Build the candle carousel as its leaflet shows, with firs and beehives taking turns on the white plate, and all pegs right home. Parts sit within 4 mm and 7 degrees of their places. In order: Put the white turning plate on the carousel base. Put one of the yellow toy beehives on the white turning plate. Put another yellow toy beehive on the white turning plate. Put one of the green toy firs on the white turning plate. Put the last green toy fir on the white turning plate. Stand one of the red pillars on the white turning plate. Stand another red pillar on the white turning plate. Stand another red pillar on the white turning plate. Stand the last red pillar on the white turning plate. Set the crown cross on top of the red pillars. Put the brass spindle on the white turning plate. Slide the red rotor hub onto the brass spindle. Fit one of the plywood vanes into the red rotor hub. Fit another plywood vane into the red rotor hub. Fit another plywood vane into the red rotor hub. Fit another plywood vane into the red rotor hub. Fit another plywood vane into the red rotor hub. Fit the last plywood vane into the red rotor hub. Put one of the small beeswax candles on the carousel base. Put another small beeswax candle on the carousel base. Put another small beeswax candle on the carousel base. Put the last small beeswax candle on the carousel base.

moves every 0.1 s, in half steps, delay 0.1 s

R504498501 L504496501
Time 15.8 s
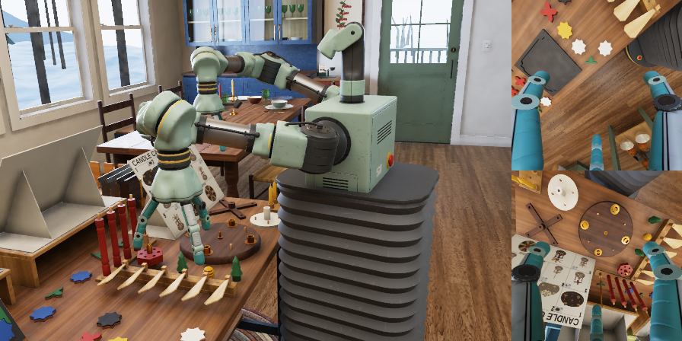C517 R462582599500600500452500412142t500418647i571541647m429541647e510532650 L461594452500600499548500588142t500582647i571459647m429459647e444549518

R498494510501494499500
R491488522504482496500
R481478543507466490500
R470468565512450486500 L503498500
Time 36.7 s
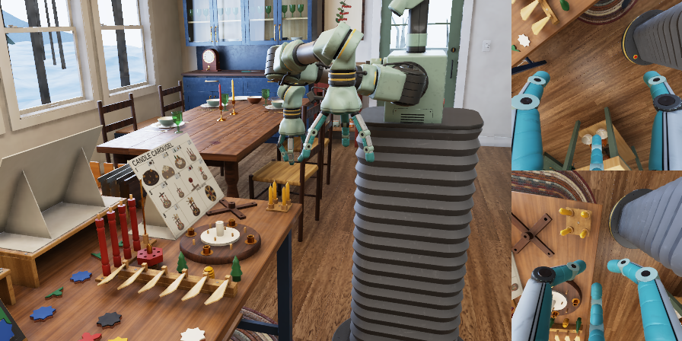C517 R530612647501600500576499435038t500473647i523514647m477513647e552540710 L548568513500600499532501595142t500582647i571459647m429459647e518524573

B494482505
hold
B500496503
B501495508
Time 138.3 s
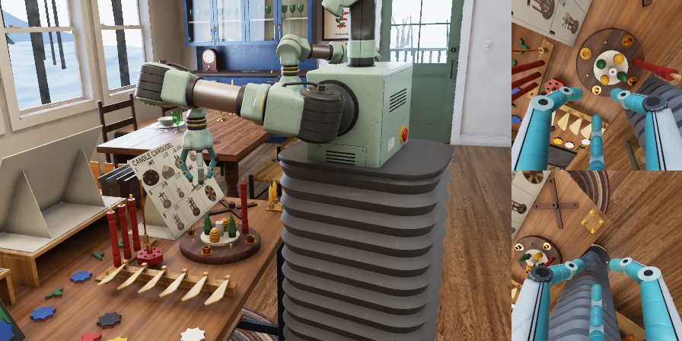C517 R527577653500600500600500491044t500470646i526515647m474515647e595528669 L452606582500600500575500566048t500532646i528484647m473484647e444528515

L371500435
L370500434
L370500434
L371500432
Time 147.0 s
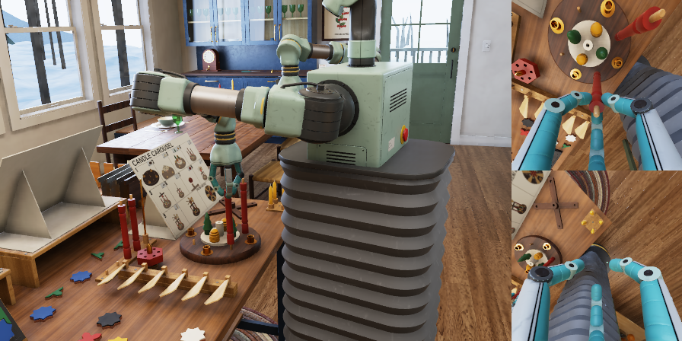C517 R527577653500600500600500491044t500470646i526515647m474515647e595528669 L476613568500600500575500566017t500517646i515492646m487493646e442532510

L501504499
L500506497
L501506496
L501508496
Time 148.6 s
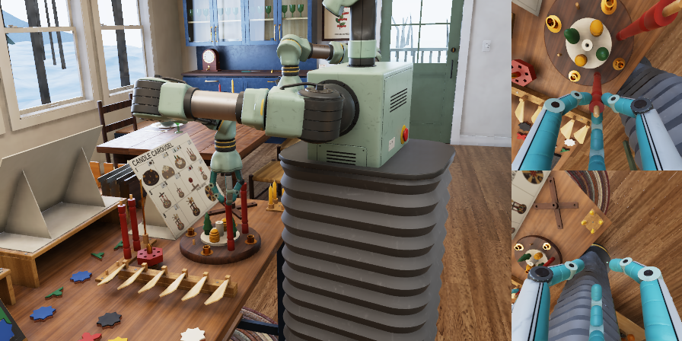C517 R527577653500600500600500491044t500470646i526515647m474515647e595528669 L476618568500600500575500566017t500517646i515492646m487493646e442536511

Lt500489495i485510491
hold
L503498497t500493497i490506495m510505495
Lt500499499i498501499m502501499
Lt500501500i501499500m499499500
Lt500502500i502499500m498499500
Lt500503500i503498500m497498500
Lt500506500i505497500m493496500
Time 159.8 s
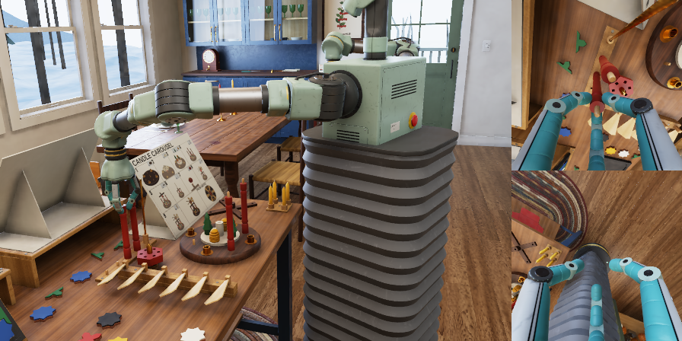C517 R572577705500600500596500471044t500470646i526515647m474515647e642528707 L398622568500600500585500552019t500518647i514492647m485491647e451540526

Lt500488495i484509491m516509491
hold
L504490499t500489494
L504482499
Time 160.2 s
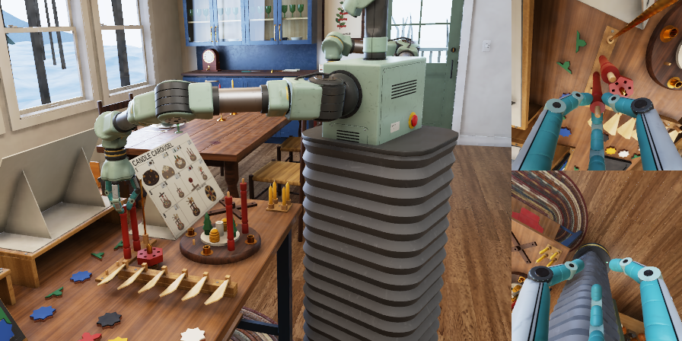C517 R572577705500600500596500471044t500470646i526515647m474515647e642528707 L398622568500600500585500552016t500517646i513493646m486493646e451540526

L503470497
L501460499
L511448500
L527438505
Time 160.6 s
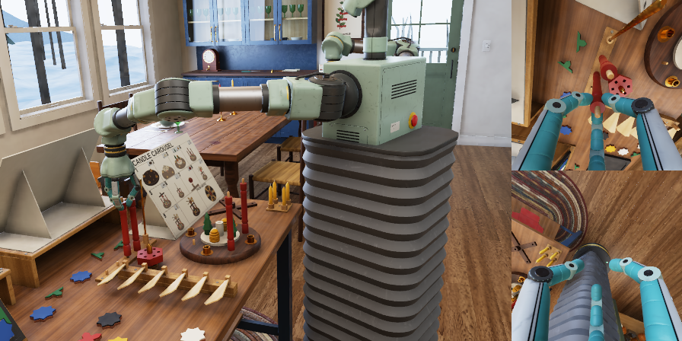C517 R572577705500600500596500471044t500470646i526515647m474515647e642528707 L398619568500600500585500552016t500517645i513493646m486493646e451538526

L556440510
L592454517
L621468525
L637476529
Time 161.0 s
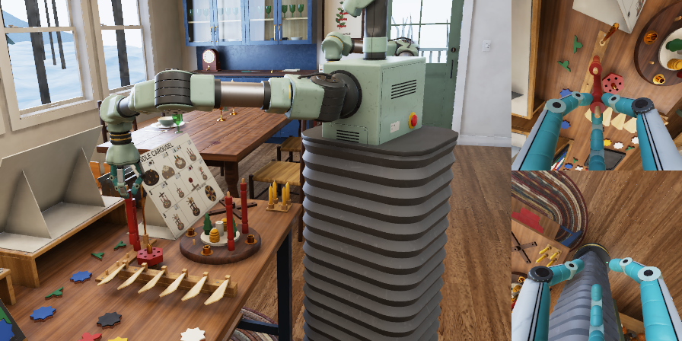C517 R572577705500600500596500471044t500470646i526515647m474515647e642528707 L405610569500600500585500552016t500517645i513493646m486493646e453532520

L638478539
R501498499 L635480551
L627480566
L619480580
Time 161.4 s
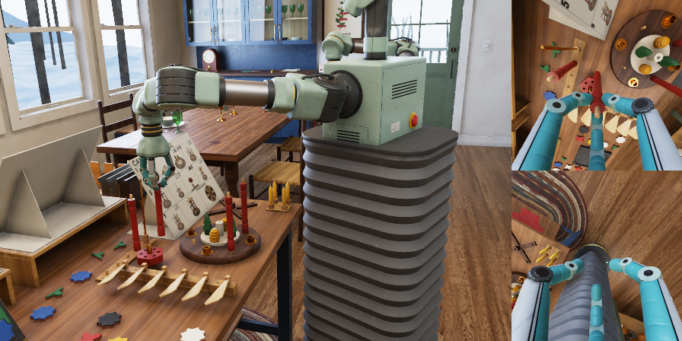C517 R573577705500600500596500471044t500470646i526515647m474515647e642528707 L426607575499600500585501552016t500517645i513493646m486493646e455530513

L610480594
L598480605501502499500
L590482611e482476606
L580488609e485482611
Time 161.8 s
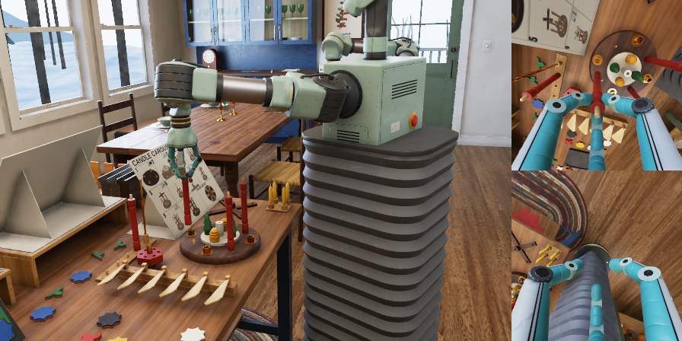C517 R572577705500600500596500471044t500470646i526515647m474515647e642528708 L444604589499600500585501552016t500517645i513493646m486493646e453528521

L567506596
L552528572
L533542546
L518546522
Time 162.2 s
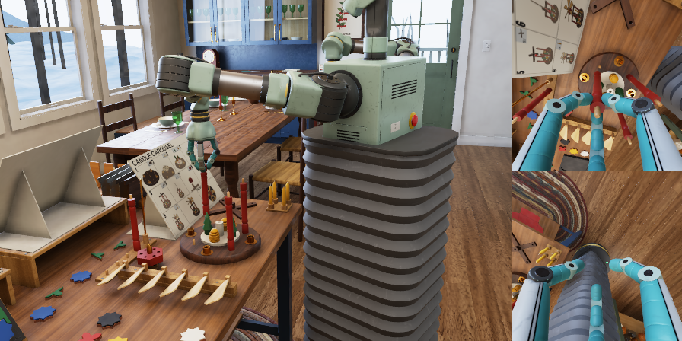C517 R572577705500600500596500471044t500470646i526515647m474515647e642528707 L455605605500600500586501551016t500517645i513493646m486493646e451526537

L507534507
L503520500
hold
hold
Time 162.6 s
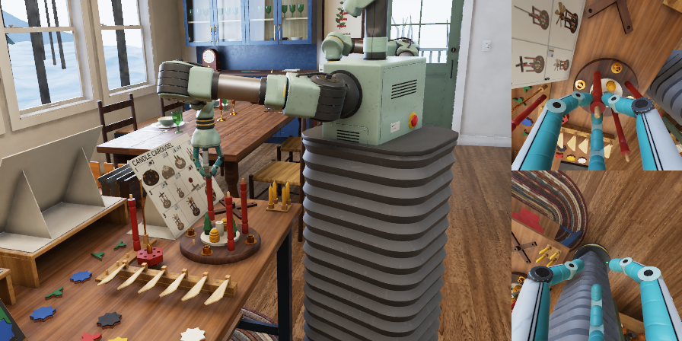C517 R572577705500600500596500471044t500470646i526515647m474515647e642528707 L458611608500600500586500551016t500517645i513493646m486493646e451529541

Lt500489495i486509491m516507491
hold
hold
hold
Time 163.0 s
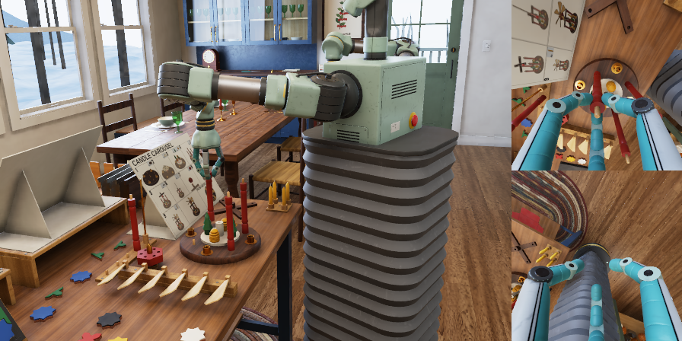C517 R573577705500600500596500471044t500470646i526515647m474515647e642528707 L458612608500600500586500551016t500517645i513493646m486492646e451530541

hold
L500498497
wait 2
L499500496
L496502493
L495506491
L495508491
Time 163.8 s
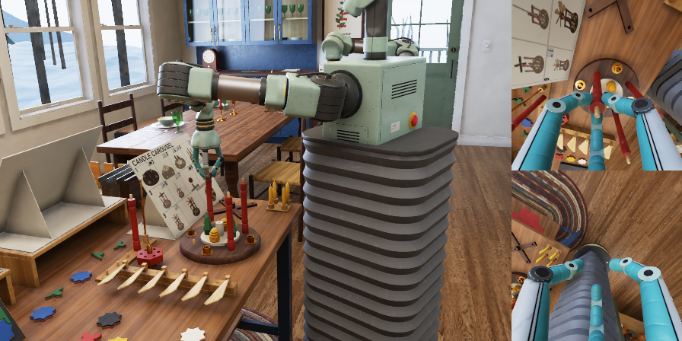C517 R572577705500600500596500471044t500470646i526515647m474515647e642528707 L457612608500600500586500551016t500517645i513493646m486492646e451530541

L497510494
L499510496
L500508497
L501506499
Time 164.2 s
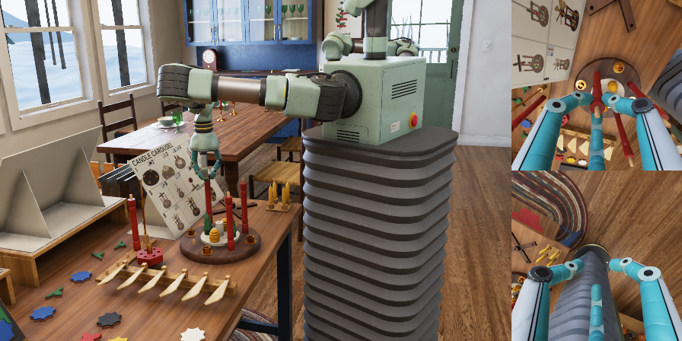C517 R572577705500600500596500471044t500470646i526515647m474515647e642528707 L456614607500600500586500551016t500517645i513493646m486492646e450531540

L501504499
L501506499
L501506499
L501508496
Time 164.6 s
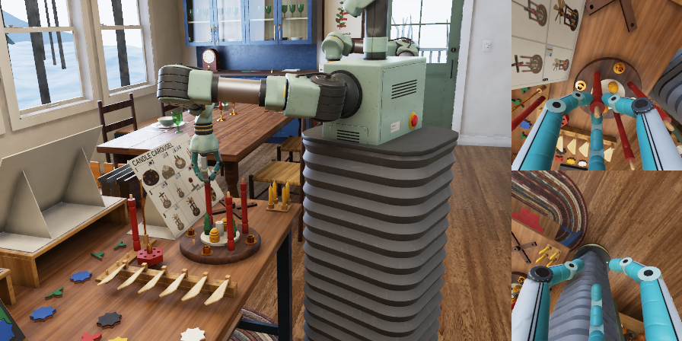C517 R572577705500600500596500471044t500470646i526515647m474515647e642528707 L456615607500600500586500551016t500517645i513493646m486492646e450532540

L501510496
L501510496
L501510499m515509491
L501510499
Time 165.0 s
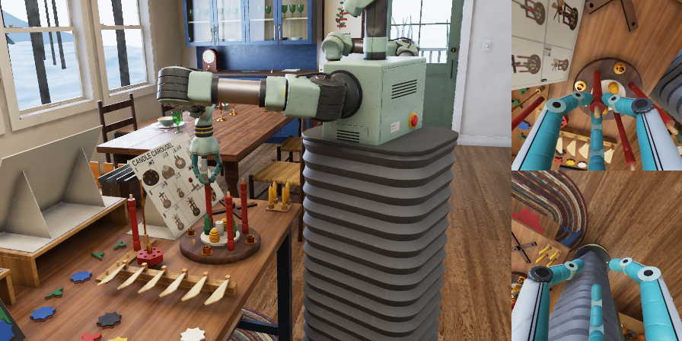C517 R572577705500600500596500471044t500470646i526515647m474515647e642528707 L456617607500600500586500551016t500517645i513493646m486492646e450533541

L501510499
hold
hold
L501498496
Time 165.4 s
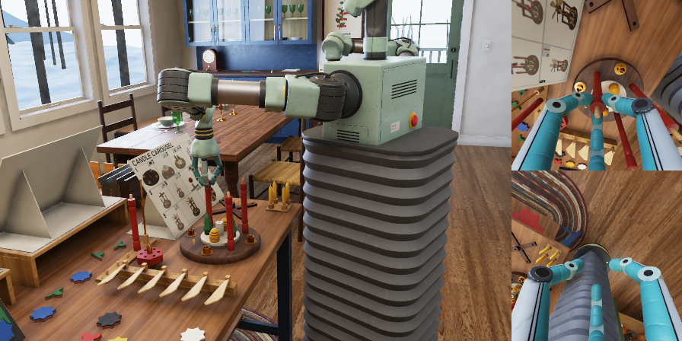C517 R573577705500600500596500471044t500470646i526515647m474515647e642528707 L456618607500600500586500551016t500517645i513493646m486493646e450534541

hold
L500498497
hold
L501498499
hold
Lt500493497i490506495m510505495
Lt500498499i498501499m503501499
Lt500501500i501500500m499500500
Lt500502500i502499500m498499500
Lt500503500i503499500m497499500
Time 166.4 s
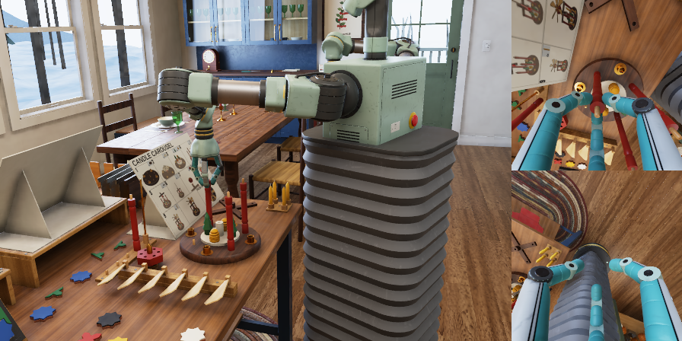C517 R573577705500600500596500471044t500470646i526515647m474515647e642528707 L456618607500600500586500551019t500518646i515492646m485492646e450534541

Lt500505500i506496500m494497500
Lt500513500i512493500m489493500
Lt500510500
Lt500507500
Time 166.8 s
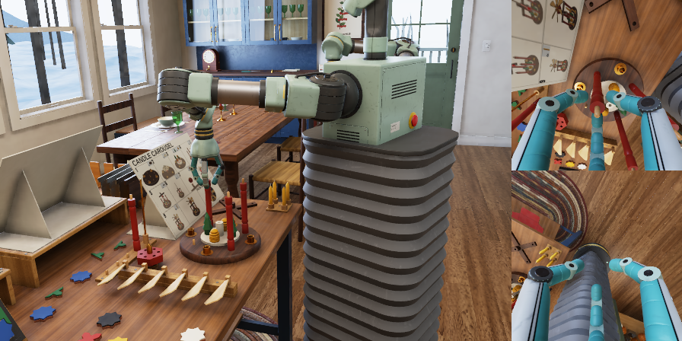C517 R572577705500600500596500471044t500470646i526515647m474515647e642528707 L456619607500600500586500551037t500528646i523488646m477488646e450534541

Lt500502501
hold
Li500499500m499499500
L500494497
L500482497
L500468497
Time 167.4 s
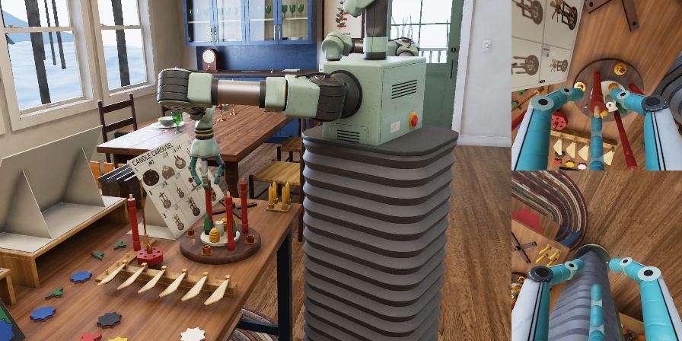C517 R572577705500600500596500471044t500470646i526515647m474515647e642528707 L456618607500600500586500551047t500532647i527484646m473484646e450534541

L503454497
L497444494
L482436487
L459438475
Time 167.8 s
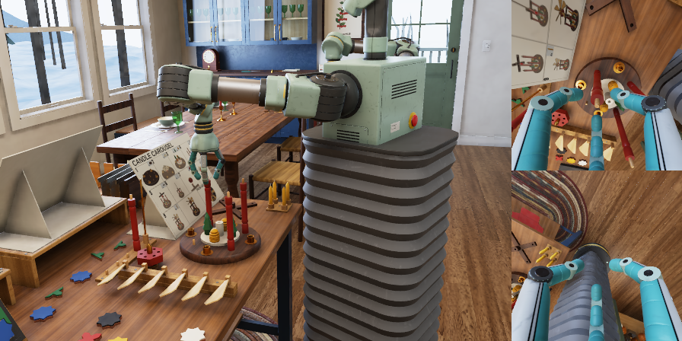C517 R572577705500600500596500471044t500470646i526515647m474515647e642528707 L456613607500600500586500551048t500532647i527484646m472484646e451531540

L427454459
L401472446
L385484436
L378488434
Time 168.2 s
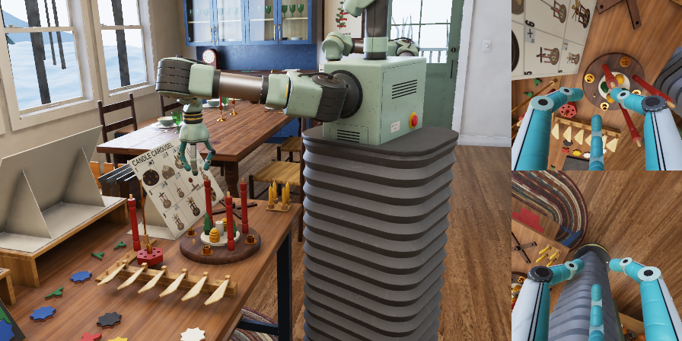C517 R573577705500600500596500471044t500470646i526515647m474515647e642528707 L447605602500600500586500551048t500532647i527484646m472484646e451527534

L380490433
L380490433499498501500
L380490433
L381490434
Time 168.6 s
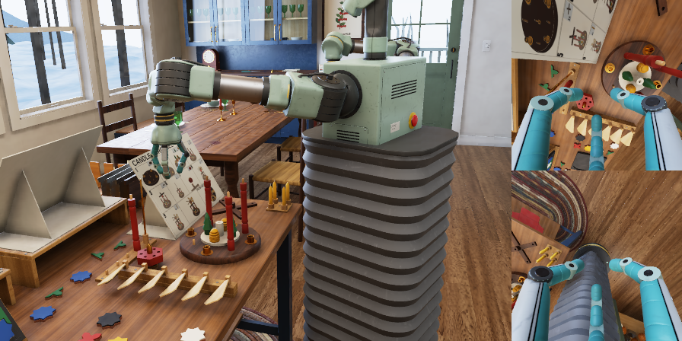C517 R572577705500600500596500471044t500470646i526515647m474515647e642528707 L427604592501600500586499551048t500532647i527484646m472484646e452528527

L389498437
L402510444
L426528458
L450542471
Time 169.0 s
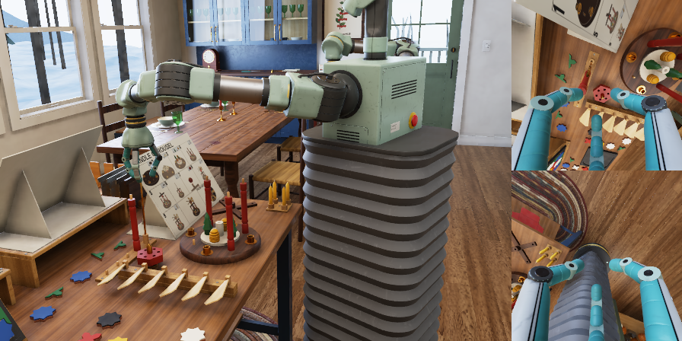C517 R572577705500600500596500471044t500470646i526515647m474515647e642528707 L408603582501600500585499552048t500532647i527484646m472484646e452529528

L473546484
L489538491
L499522496
hold
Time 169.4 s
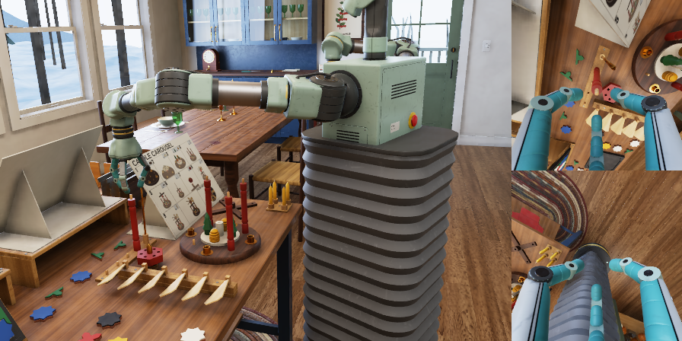C517 R572577705500600500596500471044t500470646i526515647m474515647e642528707 L401610579500600500585500552048t500532647i527484646m472484646e451534531

hold
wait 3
L503498500
L504498501
hold
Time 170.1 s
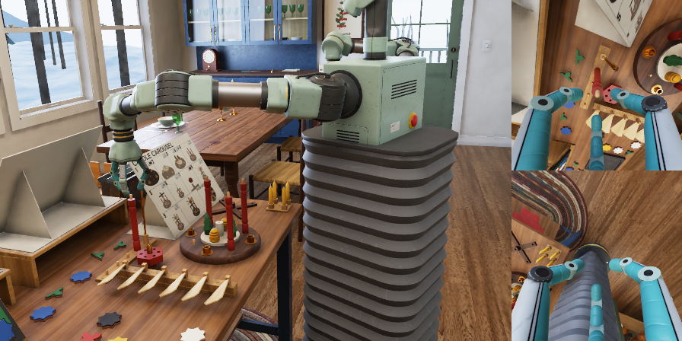C517 R572577705500600500596500471044t500470646i526515647m474515647e642528707 L401612579500600500585500552048t500532647i527484646m472484646e451535530

hold
hold
L504510501t500498500i499501500m501500500
L504524504t500495500i497502500m504502500
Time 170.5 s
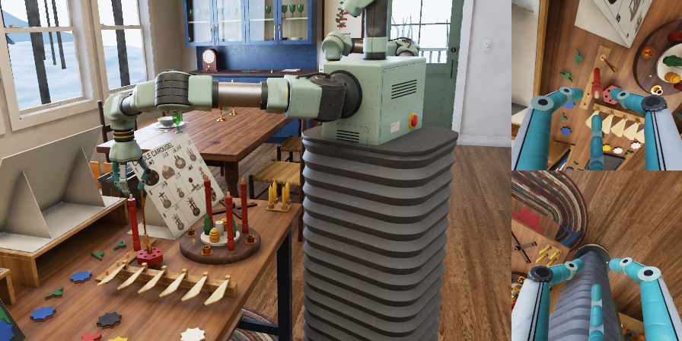C517 R572577705500600500596500471044t500470646i526515647m474515647e642528707 L402612579500600500585500552048t500532647i527484646m472484646e451535531

L504540504t500495500
L503546503t500495500i497502500
L503544500t500495500i497502500m503502500
L501534499500502500500t500495500i497502500m503502500
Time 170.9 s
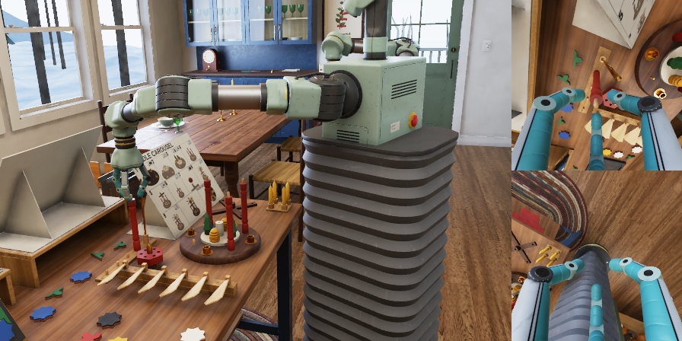C517 R572577705500600500596500471044t500470646i526515647m474515647e642528707 L402618580500600500585500552038t500526647i524486646m476486646e450537532

L501520499t500495500i496502500m503502500
Lt500495500m504502500
Lt500495500i496502500m504502500
L504498499t500495500i497502500m504502500
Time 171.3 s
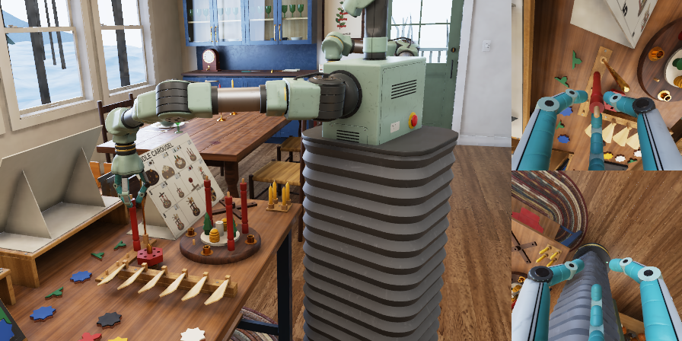C517 R572577705500600500596500471044t500470646i526515647m474515647e642528707 L402622580500600500586500551028t500519647i520488646m480488646e450540533

Lt500495500i497502500m504502500
Lt500495500i496502500m504502500
Lt500495500m504502500
Lt500499500i500500501m500501500
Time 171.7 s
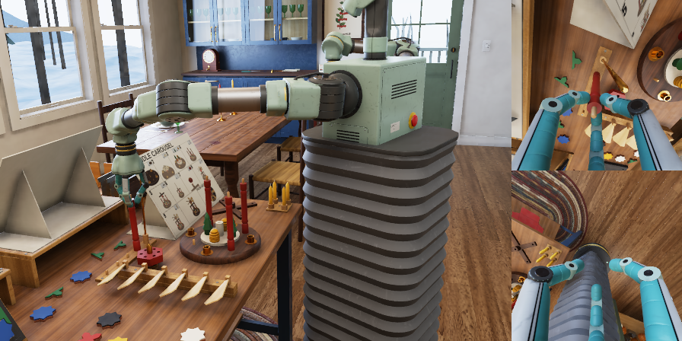C517 R572577705500600500596500471044t500470646i526515647m474515647e642528707 L402622580500600500586500551019t500513647i517490647m484490647e450540533

Lt500495497i494504497m506504497
Lt500490494i488508493m512508493
Lt500487493i483510490m516510490
Li484509491
L503492497t500489494m515508492
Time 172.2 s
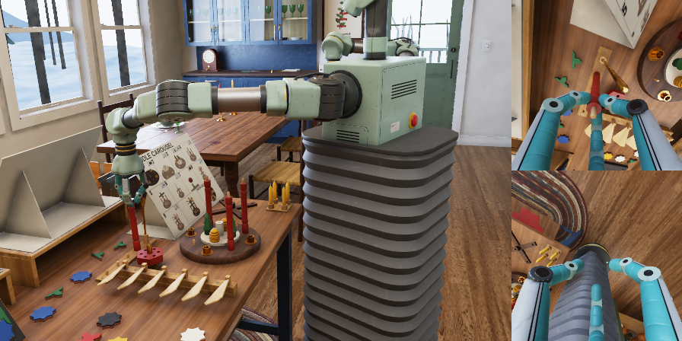C517 R572577705500600500596500471044t500470646i526515647m474515647e642528707 L402622580500600500586500551016t500512646i516491646m485491646e450540533

L503482497
L503470497
L503458500
L516454499
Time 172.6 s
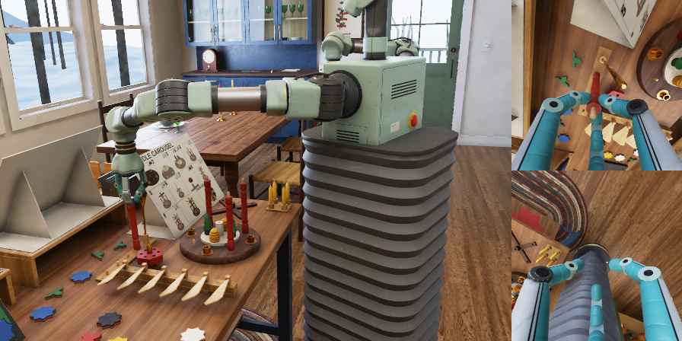C517 R572577705500600500596500471044t500470646i526515647m474515647e642528707 L402621580500600500586500551016t500512646i516491646m485491645e450539532

L538454499
L571460496
L602466496
L626470495e517472434
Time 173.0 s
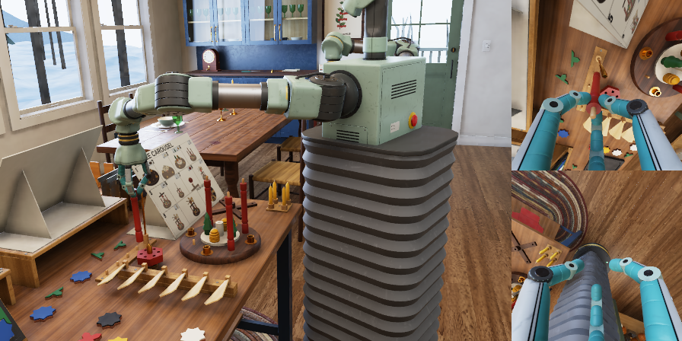C517 R572577705500600500596500471044t500470646i526515647m474515647e642528707 L406614580500600500586500551016t500512646i516491646m485491645e451535528

L640472496e518474438
L640474496
L636478497
L622484497
